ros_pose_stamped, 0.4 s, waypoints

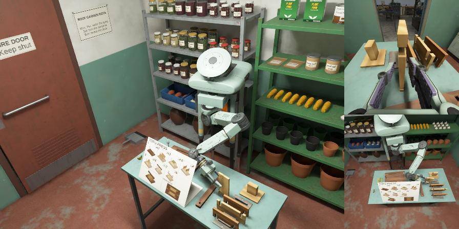R 707 266 897, 30 85 -43, 94 -33 0, 36. Base. Camera 1753 653 2105, -71 -46 -53, -49 86 -10
pose: {position: {x: 0.7070, y: 0.2664, z: 0.8966}, orientation: {x: -0.688, y: -0.489, z: -0.437, w: 0.310}}
gripper: {position: 0.0360}
base: {forward: 0.0000, left: 0.0000, turn_left: 0.000}

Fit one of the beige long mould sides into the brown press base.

pose: {position: {x: 0.7071, y: 0.2663, z: 0.8974}, orientation: {x: -0.688, y: -0.489, z: -0.438, w: 0.309}}
gripper: {position: 0.0000}
